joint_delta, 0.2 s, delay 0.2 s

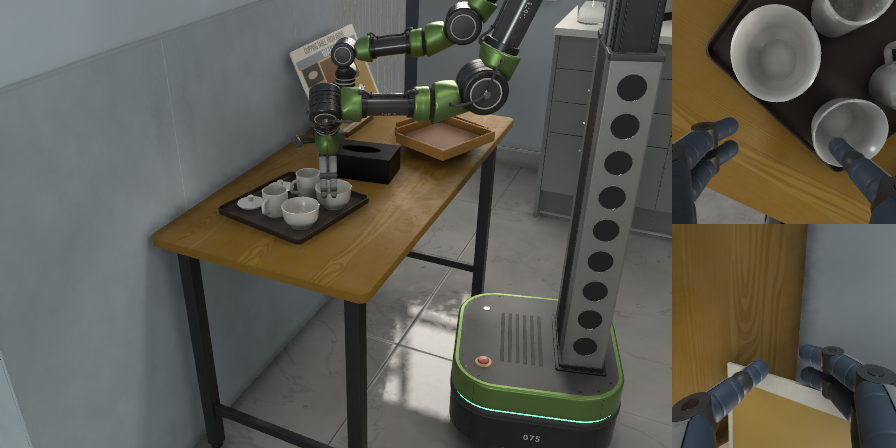R joints -3 27 55 0 -82 7, 708 -196 97, 64 -4 -77, 77 -5 64, 28, tips 0 -23 145, 12 22 146, -12 22 147. L joints 14 15 77 40 -91 91, 563 265 112, 0 -1 -100, 24 -97 1, 82, tips 0 50 146, 12 -49 147, -12 -49 147. Torso joints 725. Base. Camera 183 1738 826, 21 -85 -48, -97 -23 -3

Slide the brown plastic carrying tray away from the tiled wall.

R486489526500484515501t500500500i500500500m500499500 L548461543488569584501t500501500i500500500m500500500 B500500500
